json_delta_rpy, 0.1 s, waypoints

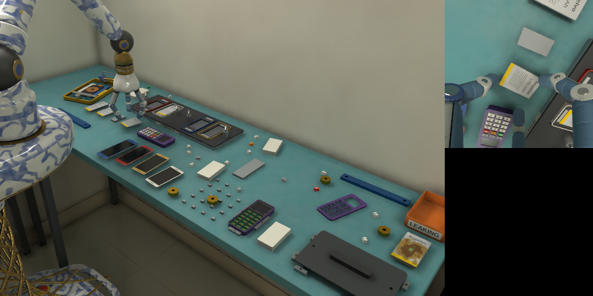R 482 59 851, 0 0 -100, 99 -17 0, 61, tips 0 -39 147, 33 19 147, -33 19 147. Base. Camera -365 -1036 1516, 67 53 -51, 63 -77 2

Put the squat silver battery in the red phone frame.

{"arm": {"position": {"x": -0.4, "y": -0.4, "z": -15.5}, "thumb": {"thumb_x": 0.0, "thumb_y": -0.1, "thumb_z": 0.0}, "index": {"index_x": 0.1, "index_y": 0.0, "index_z": -0.1}, "middle": {"middle_x": -0.1, "middle_y": 0.0, "middle_z": -0.1}}, "base": {"forward": -0.5, "left": 0.8, "turn_left": 0.0}}
